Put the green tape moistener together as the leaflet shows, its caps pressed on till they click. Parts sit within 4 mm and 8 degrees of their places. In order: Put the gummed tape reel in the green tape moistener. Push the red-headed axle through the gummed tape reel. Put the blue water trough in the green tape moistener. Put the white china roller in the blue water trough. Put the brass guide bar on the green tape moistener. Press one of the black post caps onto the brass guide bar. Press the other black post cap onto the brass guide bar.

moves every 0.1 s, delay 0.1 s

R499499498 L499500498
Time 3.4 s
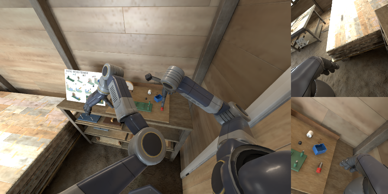C541 R530597357496600502537499593096t515488623i521606624m504606625r487607622l472604602e590581312 L440600339501600502598498522096t515512623i521394624m504394625r487393622l472396602e501574278

B502501498
R499499499 L499499499 B508505494
B517510487
L497501501 B525515481
B532520475
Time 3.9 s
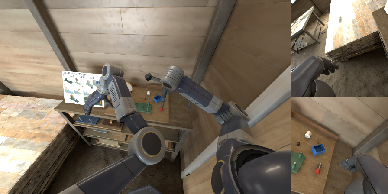C541 R530597358495600503537499593096t515488623i521606624m504606625r487607622l472604602e589581313 L439599340501600503598498522096t515512623i521394624m504394625r487393622l472396602e500574279

B539523470
B545526466
B549528463
B551530460
B554531458
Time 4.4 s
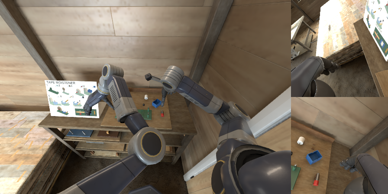C541 R530597358495600502537499593096t515488623i521606624m504606625r487607622l472604602e591581312 L440600340501600502598498522096t515512623i521394624m504394625r487393622l472396602e502574276

B555531458
B554531459
B552530460
B549528462
B544526466
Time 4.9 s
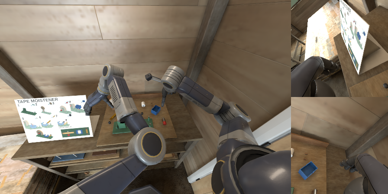C541 R531597357496600502537499593096t515488623i521606624m504606625r487607622l472604602e591581311 L440600339502600502598498522096t515512623i521394624m504394625r487393622l472396602e503574276

B538523470
B532519475
B525515480
B517511486
B509506493
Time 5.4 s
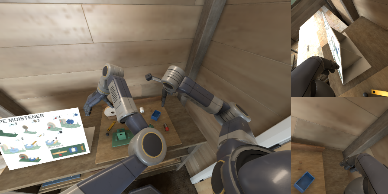C541 R531597357496600502537500593096t515488623i521606624m504606625r487607622l472604602e591581311 L440600339502600502598498522096t515512623i521394624m504394625r487393622l472396602e503574276

hold
hold
hold
hold
hold
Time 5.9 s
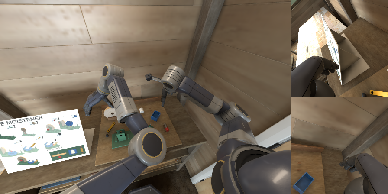C541 R530597357495600503537499593096t515488623i521606624m504606625r487607622l472604602e590581313 L440599339501600502598498522096t515512623i521394624m504394625r487393622l472396602e501574278

hold
hold
hold
hold
hold
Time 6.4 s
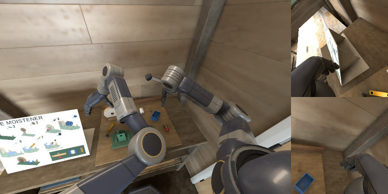C541 R530597357495600502537499593096t515488623i521606624m504606625r487607622l472604602e590581312 L440600339501600502598498522096t515512623i521394624m504394625r487393622l472396602e501574278

hold
Ri501500500r500492501l500499501
Ri502500500m501500500r500462496l502480507
Rm502500500r502437471l505448498
Ri502500500m502500500r502446450l507437471
Rr502473451l505458452
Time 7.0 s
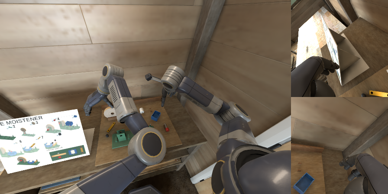C541 R530597357495600502537499593096t515488623i523605624m505606625r487567616l474581609e590581312 L440600339501600502598498522096t515512623i521394624m504394625r487393622l472396602e501574278

Rr501495472
Rl500500482
hold
R496500499t500508501i500489501m500492500r500500499l501500498 L498500497500497499500
R492501500500499502500t500512501i500485501m500488500e498496502 L497502494500493497500
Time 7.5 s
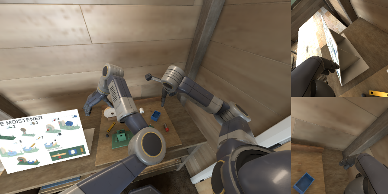C541 R530597357495600502537499593096t515488623i524605624m506606625r490540567l478538561e590581312 L440600339501600502598498522096t515512623i521394624m504394625r487393622l472396602e501574278

R488502501500498503500t500512501i500487500m500488500e500492502 L496503492500489495500
R485503501501497503500t500512500i500489500m500488500e501491502 L495503491499485493500
R483503501501497504500t500513500i500488500m500488500e500490502 L494503491499484493500e492482511
R481503501500497504500t500513500i500488500m500488500e498493503 L494503491499484493500e494477510
R480504501500496504500t500512500i500488500m500488500e495500504 L496503490499484493500e492477509
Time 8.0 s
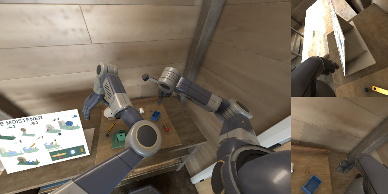C541 R524599358490599503533501594066t515506624i524585626m506588625r490540567l479539560e590577313 L438601336510599503590489543096t515512623i521394624m504394625r487393622l472396602e498569282

R480505502501496505500t500511500i500495500m500488500e493505503 L495503491499483493500e491478509
R479504502501496505500i500495500m500495500 L495503492500483493500e489478509
R479504502500496505500t500502500m500495500 L495503492500484493500e487479510
R479505502500496505500t500498500i500499500m500499500 L496503491499484493500e487478508
R479504502501497505500t500504499i500497499m500496499r500500499l500501499 L496502491499483493500e485475508
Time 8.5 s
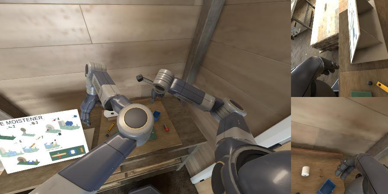C541 R512601360481598502526503597039t515520624i524573625m506574625r490540566l479539560e586579315 L437603332522597507569479569096t515512623i521394624m504394625r487393622l472396602e494557286

R479505502501497505500t500502500i500499500m500499500 L496502492499483492500e483474507
R479505502501496505500t500504500i500498500m500498500l500500499 L496502492500484493500e483478507
R479505502501496505500t500499500i500501500m500501500l500500501 L496503492500484493500e484485507
R479504502501496505500i500501500e490512501 L496503492499484493500
R479504502500496505500t500499500e488514501 L496502492499484493500
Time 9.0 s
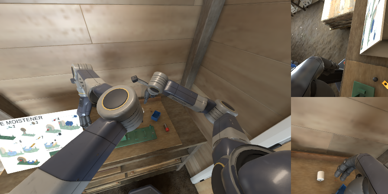C541 R501604362472596501519504598034t515522624i524571625m506572625r490540566l479539559e581583317 L436605329532593515540472587096t515512623i521394624m504394625r487393622l472396602e486544289

R479505502500496505500 L497502493499483493500
R479505502501496505500 L497502493499483493500
R479505502501497505500 L497502492500484492500e484491505
R479504502501496506500 L497502492500484492500e484489504
R480504502501496506500 L497502492499483493500e486495505
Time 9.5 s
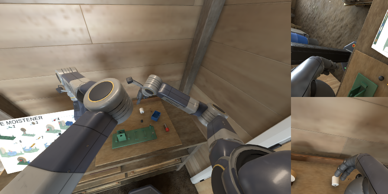C541 R489607364463593499511505599036t515521624i524572625m506573625r490540566l478539560e575588317 L434606326539589525507471595096t515512623i521394624m504394625r487393622l472396602e479541292

R480505502500496505500 L497503492499483493500
R479505503500496505500 L498503493499484493500
R479505503501496505500 L497502493500484493500
R480505502501497505500 L497502493500484493500e485491502
R480504502501497505500 L498502492499484493500
